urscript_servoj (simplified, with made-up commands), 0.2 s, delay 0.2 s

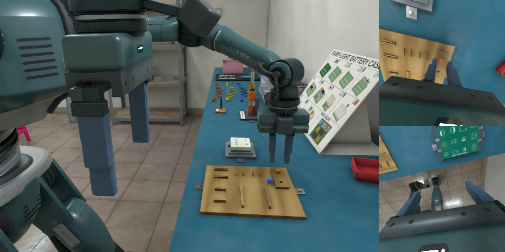R joints -19 130 28 129 122 -70 50, 332 -252 1045, 0 0 -100, 0 -100 0, 110. L joints 92 21 -113 65 -78 70 -49, 573 151 855, 0 0 -100, 100 -1 0, 24. Torso joints 382. Base. Camera 432 -526 1172, -11 94 -33, 99 11 -2
right: servoj([-0.3359, 2.2720, 0.4917, 2.2536, 2.1372, -1.2180, 0.8719])
right: rq_move(0)
left: servoj([1.6063, 0.3714, -1.9775, 1.1340, -1.3662, 1.2265, -0.8607])
left: rq_move(199)
set_torso([0.382])
set_base([0.000, 0.000, 0.0000])

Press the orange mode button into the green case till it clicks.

left: servoj([1.5882, 0.3663, -1.9817, 1.1300, -1.3758, 1.2100, -0.8557])
set_base([0.000, 0.000, -0.0006])
